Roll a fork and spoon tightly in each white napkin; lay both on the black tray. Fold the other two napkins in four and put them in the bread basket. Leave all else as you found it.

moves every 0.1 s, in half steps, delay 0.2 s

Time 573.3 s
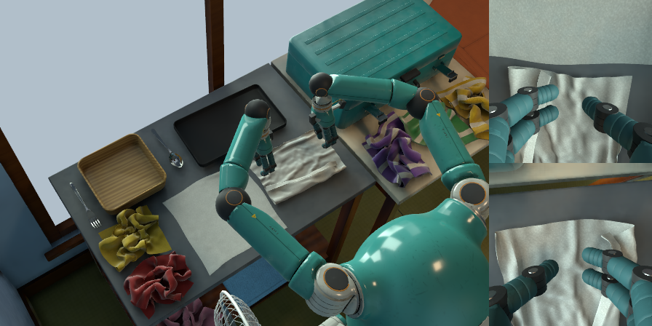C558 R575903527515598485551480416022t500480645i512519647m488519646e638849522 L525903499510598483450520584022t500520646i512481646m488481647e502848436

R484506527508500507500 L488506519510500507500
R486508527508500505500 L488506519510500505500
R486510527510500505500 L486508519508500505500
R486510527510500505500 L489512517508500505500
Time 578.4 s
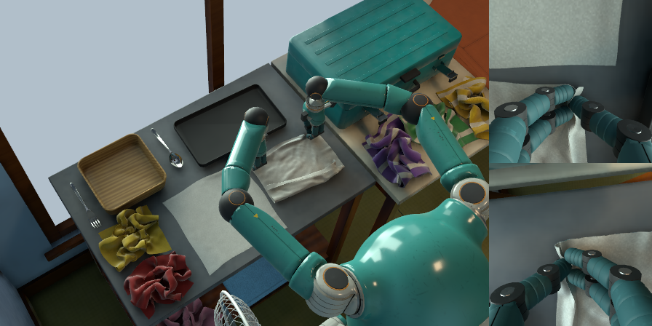C558 R567916542504600500552498414000t500492647i512503648m488504648e636854521 L519916510501600498448502585000t500508647i512495648m488496648e504853438

Rt500528482i500478487m500478487 Lt500472483i500522488m500523487
Lt500472482i500523487m500523487
Rt500520487i500487492m500481489 Li500522488
L498506500t500473483
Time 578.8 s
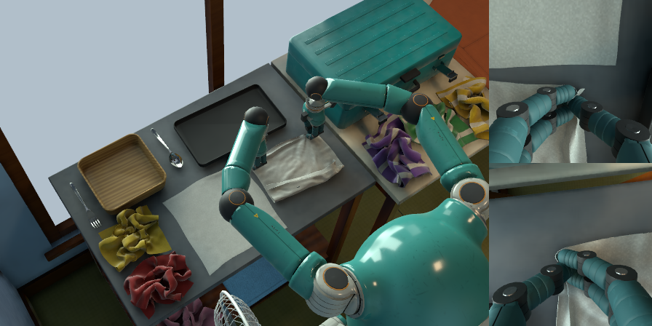C558 R567916542504600500552498415000t500500643i512494644m488501646e636854521 L520916510501600498448503585000t500506646i512496647m488496647e504853438

hold
hold
R500508502
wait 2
L498508500
hold
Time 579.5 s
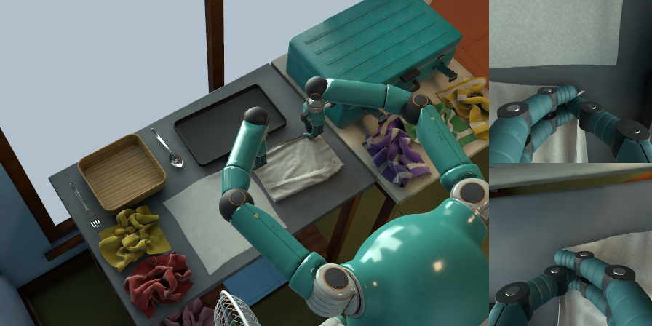C558 R567916542504600500552498415000t500501643i512494643m488499645e636854521 L520917510502600498448503585000t500505646i512497647m488497647e504853438

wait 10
R502504500 L498506500
R502498500 L500500498
R502490500 L500490498
R502480500 L500482496
R502474496 L500476496
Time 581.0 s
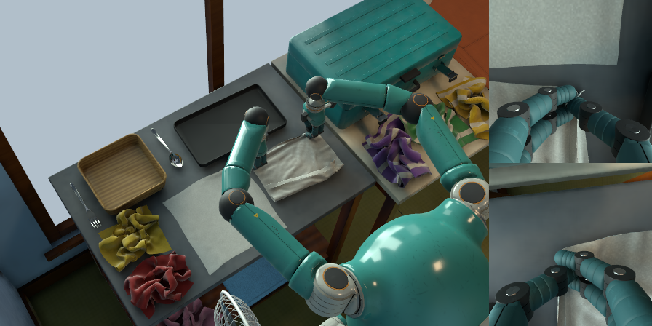C558 R568916541504600500552497415000t500501642i512494643m488497644e636854521 L520916510502600498448503585000t500505646i512497647m488497647e504853438

R502474494t500518488 L502474494
R505472492 L504474494
R507468490 L505472490
R509464487 L507468487498502500500
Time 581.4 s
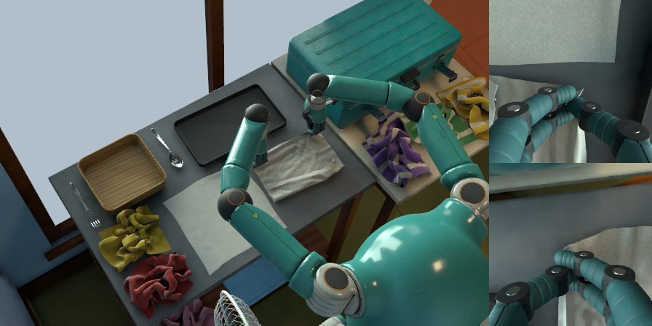C558 R568910541504600500552497415000t500502642i512494643m488497644e637852521 L520911509501600498448503585000t500505645i512497647m488497647e504851437

R512462479 L510464481
R512462473 L512464477
R514464471 L512468475
R516468469 L516472475
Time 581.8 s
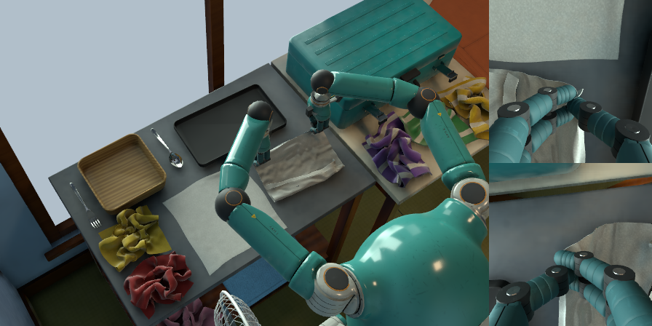C558 R570903537504600500552498415000t500502642i512493643m488497644e639849522 L522904506501600497449503586000t500505645i512497647m488497647e502847436

R518472469498500498500 L516476471
R519476467 L516478469
R519480465e522482502 L517480467
R521482462 L519484465
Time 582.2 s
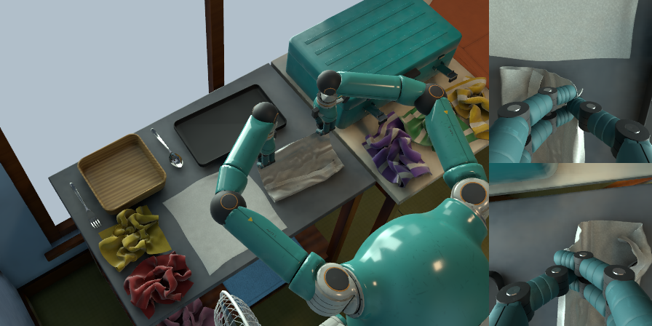C558 R574896530505600499552497415000t500502642i512493643m488497644e644845523 L525898500501600497449503586000t500505645i512497647m488497647e499844432

R521484458 L519486463
R521490460 L519492463
R514494475 L512494477
R507498492 L505498490
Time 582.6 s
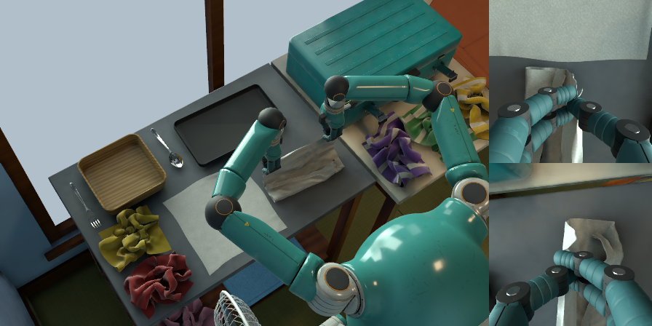C558 R578892522505600500552497415000t500502642i512493643m488497644e648842523 L529894492501600497449503586000t500505645i512497647m488497647e496841427

hold
hold
hold
hold
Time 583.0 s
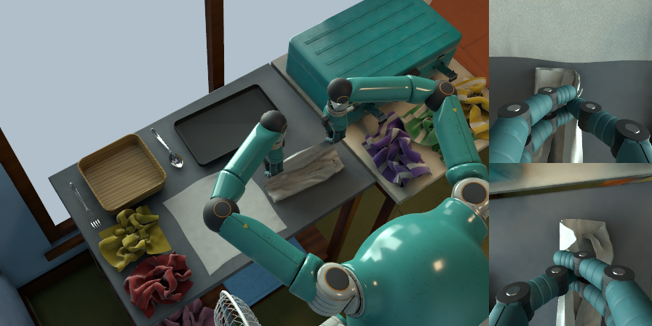C558 R579891520505600499552497415000t500502642i512493643m488497644e650842524 L530894490501600497449503586000t500505645i512497647m488496648e495841425

hold
hold
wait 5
R510500481 L509500485
R519498463 L518500469
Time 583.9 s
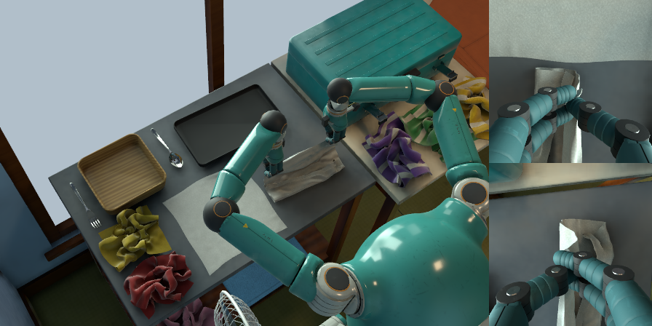C558 R579892520505600499552497415000t500502642i512493643m488497644e650842524 L530894490501600497449503586000t500505645i512497647m488496648e495841425

R523498458 L521500464
R523500460 L521498464502498498500
R521502460 L521500465
R521500462 L521502465
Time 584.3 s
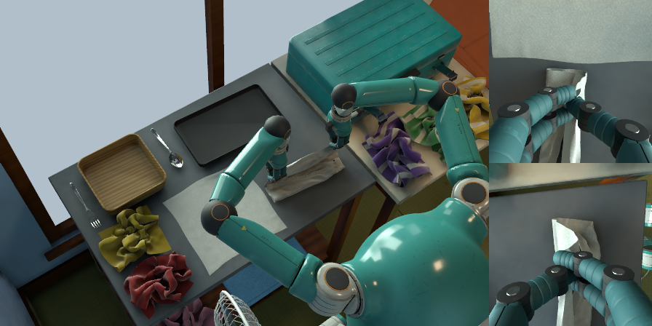C558 R583891514505600500552497415000t500503642i512493643m488497644e652842524 L533894485501600497449503586000t500505645i512497647m488496648e493841423

R521504462e512496501 L519504467
R521510464e514496501 L519508467
R521516464 L517516467
R519520465 L516520469
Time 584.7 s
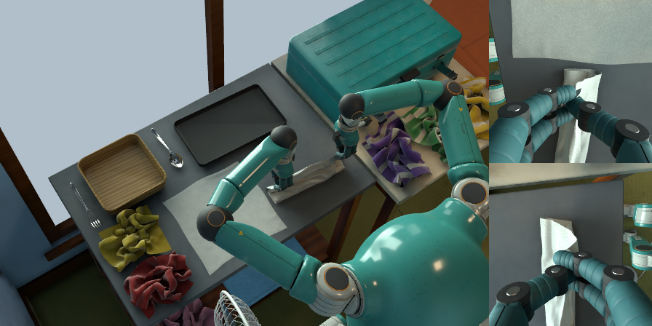C558 R587892505505600499552497415000t500503642i512492643m488497644e655842524 L537894477502600498448503585000t500505645i512497647m488496648e491841419

R519526467 L516524473498500500500
R516528469 L514524475
R514526473 L514524477
R514526475 L512524479e496504494
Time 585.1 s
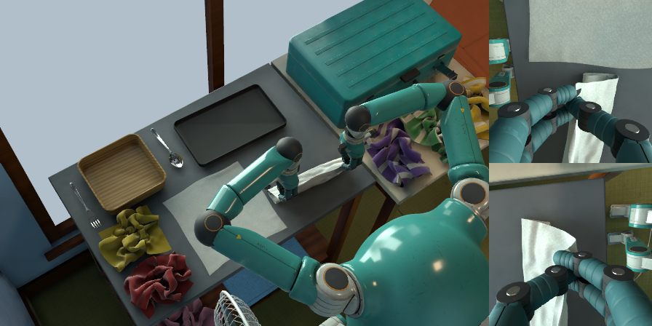C558 R591896498505600499552497415000t500503642i512492643m488497644e657843524 L541898471502600498448503585000t500505645i512497647m488496648e490843417

R514526477 L509524483
R512528479 L509524485
R510528481 L509524485
R509526483 L509524487
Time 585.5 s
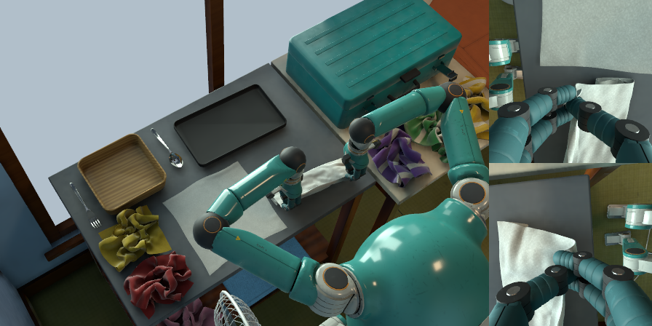C558 R594902492505600499552497415000t500503642i512492643m488497644e658846525 L543903466502600497448503585000t500505645i512497647m488496648e489844415

R509522485 L507522488
R507522488500502502500 L507520490
R507520490 L505518492
R507518492500500500500 L504518494
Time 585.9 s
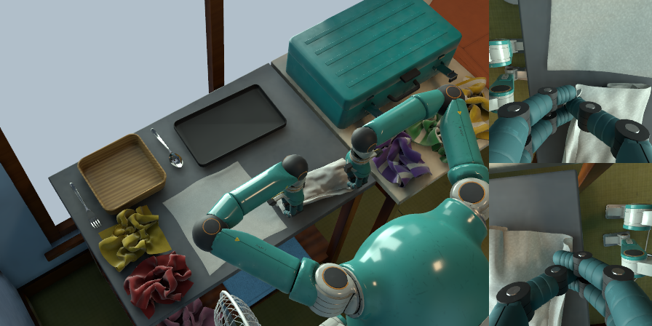C558 R596907488505600499552497415000t500503642i512492643m488497644e658849525 L545908463502600497448503585000t500505645i512497647m488496648e488847415

Rt500492504i500512504m500507503
R500504498
hold
Rm500505501
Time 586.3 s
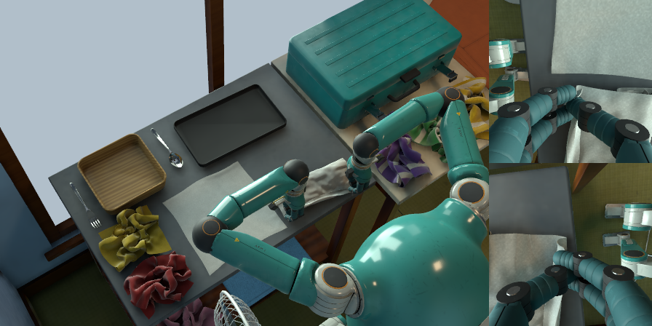C558 R598911487504600499552497414000t500503642i512492643m488497644e658851525 L546912462502600497448504585000t500505645i512497647m488496648e488849415

Rt500493502
Rt500492502i500509503m500505501
Ri500509504m500505502
Rt500493503i500509504m500504502
Rt500494502
Ri500509504
Rt500493502m500505502
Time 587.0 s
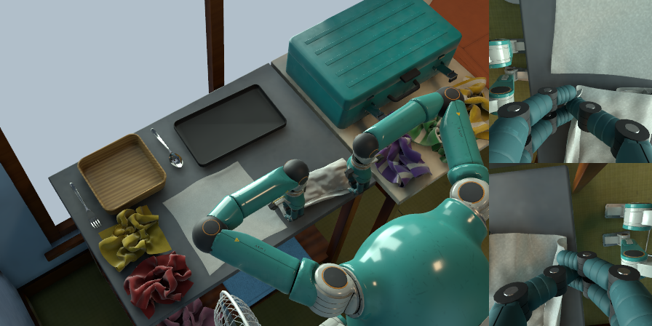C558 R597911487504600499552497414000t500501642i512496643m488501645e658851525 L546911462502600497448503585000t500505645i512497647m488496648e488848415

hold
Rt500493502i500510504
hold
Rt500493502
Ri500511505m500506502
Rt500493502
Rt500493502i500512505m500507503
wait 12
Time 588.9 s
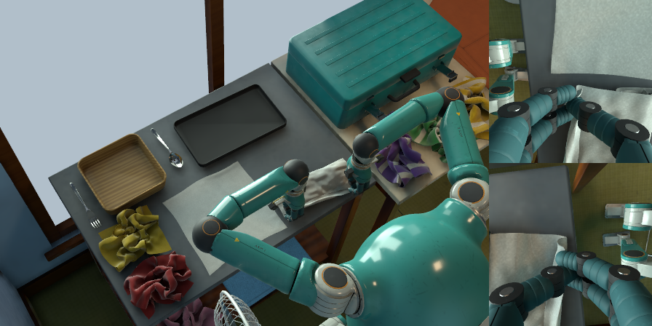C558 R597911487504600499552497414000t500500640i512495642m488500645e658851525 L546911462502600497448503585000t500505645i512497647m488496648e488848415

hold
hold
hold
hold
hold
hold
Ri500512506
hold
hold
hold
Rt500493502
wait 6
Rm500507503
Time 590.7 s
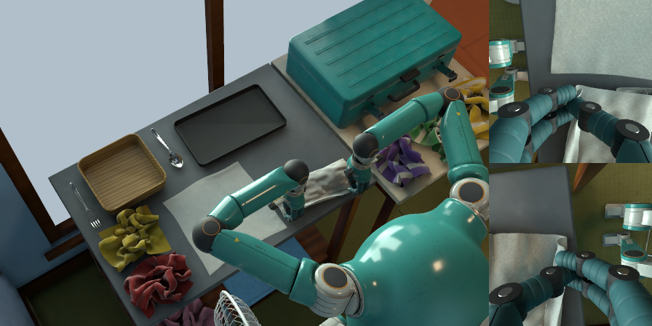C558 R597911487504600499552497414000t500499640i512494642m488500645e658851525 L546911462502600497448503585000t500505645i512497647m488496648e488848415

hold
hold
hold
hold
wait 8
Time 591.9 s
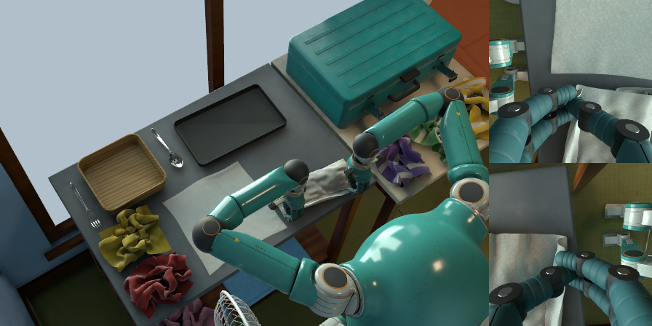C558 R597911487504600499552497414000t500499640i512494642m488503646e658851525 L546911462502600497448503585000t500505645i512497647m488496648e488848415

hold
hold
Rm500499500
Rm500498499
Rm500497499
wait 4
Rm500498499
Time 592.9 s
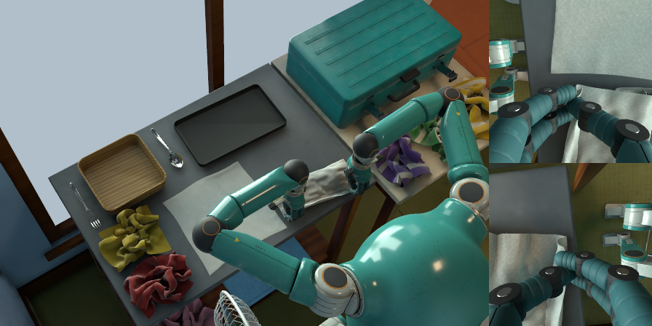C558 R597911487504600499552497414000t500498640i512494641m488505647e658851525 L546911462502600497448503585000t500505645i512497647m488496648e488848415

hold
hold
hold
Rm500498499
hold
hold
Rm500498499
hold
Rm500497499
hold
hold
hold
hold
hold
hold
Rm500497499
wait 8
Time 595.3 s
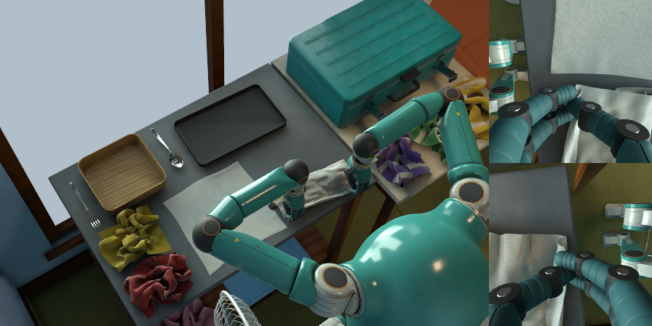C558 R597911487504600499552497414000t500498640i512494641m488504647e658851525 L546911462502600497448503585000t500505645i512497647m488496648e488848415

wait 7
L500504498
Rt500488504i500520507m500504500 L500506498t500484490i500512493m500513492
Rt500472505i500533508m500519501 L500506498t500509499i500488499m500489499
R502500500t500461504i500546507m500526500 L500504498502500502500t500529501i500468500m500469500
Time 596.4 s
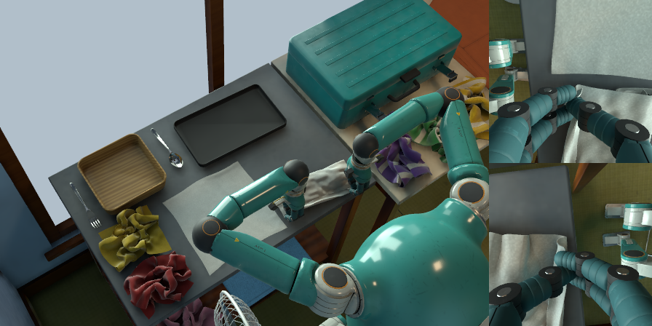C558 R597911487504600499552497414000t500498640i512494641m488504647e658851525 L546912462502600497448504585000t500505645i512497647m488496648e488849415

Rm500530500 Lt500532501m500470500
Rt500477500i500527500m500522499 Lt500530501i500470500m500471500
R500494502t500490500i500512499 L500494500t500515499i500485499m500485499
R502488502t500496501i500505499 L500488500i500493499
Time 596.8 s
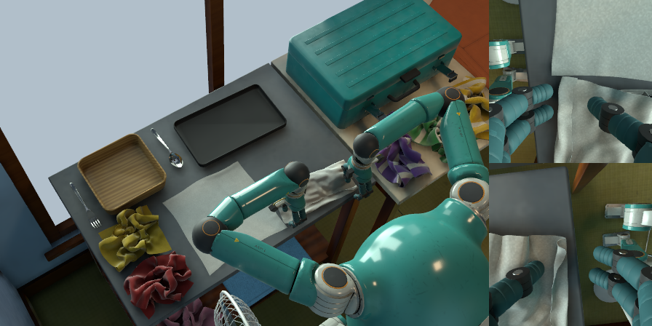C558 R598911487504600499552497414052t500463644i512534649m488530647e659851525 L546913462501600498448502585042t500530646i512471647m488471647e488849415

R502482502t500500501i500501499 L500480500t500502500
R500478502t500502500i500499499e504478500 L500476502
R500478506t500502500e500482498 L498474504
R499478508i500499499e502484498 L498476504
